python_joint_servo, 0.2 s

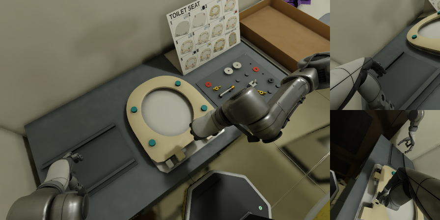R joints 37 31 -76 131 23 -79 21, 398 20 112, 12 -18 -98, 29 95 -14, 0, tips 17 39 134, 18 58 136, 7 48 68, -11 47 60. L joints -1 57 -14 113 43 -55 20, 535 456 102, 0 0 -100, -98 18 0, 83, tips 10 -1 134, 25 -101 135, 7 -101 136, -11 -43 71. Torso joints 844. Base. Camera 295 226 711, 40 -22 -89, -56 -83 -4
right.servo_j([0.648, 0.535, -1.330, 2.290, 0.408, -1.375, 0.375])
right.gripper.move(0.000)
right.move_thumb(0.017, 0.039, 0.134)
right.move_index(0.018, 0.058, 0.136)
right.move_middle(0.007, 0.048, 0.068)
right.move_ring(-0.011, 0.047, 0.060)
left.servo_j([-0.024, 1.001, -0.246, 1.975, 0.744, -0.954, 0.344])
left.gripper.move(0.083)
left.move_thumb(0.010, -0.001, 0.134)
left.move_index(0.025, -0.101, 0.135)
left.move_middle(0.007, -0.101, 0.136)
left.move_ring(-0.011, -0.043, 0.071)
torso.move(0.844)
base.move(0.000, 0.000, 0.000)

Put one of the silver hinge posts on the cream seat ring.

right.servo_j([0.739, 0.385, -1.377, 2.171, 0.473, -1.365, 0.313])
right.move_thumb(0.019, 0.052, 0.130)
right.move_index(0.020, 0.044, 0.130)
right.move_middle(0.007, 0.048, 0.069)
right.move_ring(-0.011, 0.046, 0.061)
left.servo_j([-0.025, 1.001, -0.245, 1.975, 0.744, -0.953, 0.344])
left.gripper.move(0.084)
left.move_ring(-0.011, -0.044, 0.071)
